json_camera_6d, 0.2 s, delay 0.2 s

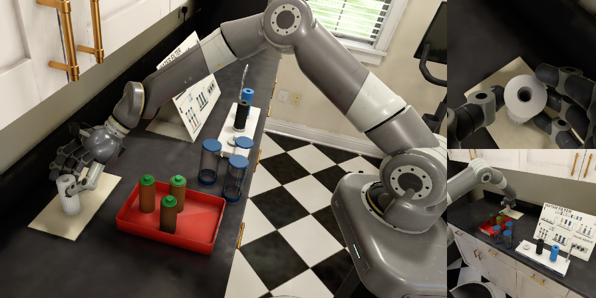R -393 86 839, -66 75 5, -58 -56 60, 37, tips 0 -28 175, 30 23 176, 0 33 178, -30 25 177. Camera 1640, 14 -79 -60
{"arm": {"position": [-0.393, 0.086, 0.839], "rotation": [-0.472, -0.366, -0.802, -0.580, -0.556, 0.595], "gripper": 0.037, "thumb": [0.000, -0.028, 0.175], "index": [0.030, 0.023, 0.176], "middle": [0.000, 0.033, 0.178], "ring": [-0.030, 0.025, 0.177]}}

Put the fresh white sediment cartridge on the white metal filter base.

{"arm": {"position": [-0.381, 0.059, 0.827], "rotation": [-0.480, -0.373, -0.794, -0.566, -0.560, 0.605], "gripper": 0.022, "thumb": [0.000, -0.025, 0.174], "index": [0.030, 0.025, 0.177], "middle": [0.000, 0.025, 0.177], "ring": [-0.030, 0.024, 0.177]}}
